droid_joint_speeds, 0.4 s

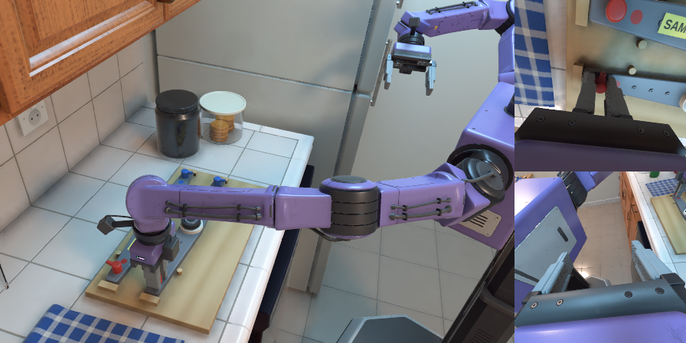R joints 151 51 49 123 29 -71 116, 305 -28 312, -40 81 -44, 90 44 -1, 94. L joints 115 64 41 47 87 94 -32, 498 661 50, 1 1 -100, 37 -93 -1, 19. Torso joints 768. Camera 46 1003 742, 45 -66 -60, -79 -60 8

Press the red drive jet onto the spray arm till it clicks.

[0.02, 0.03, -0.01, 0.03, -0.01, 0.00, 0.00, 0.00, 0.11, 0.03, -0.03, 0.07, -0.07, 0.04, 0.02, 1.00, 0.001]
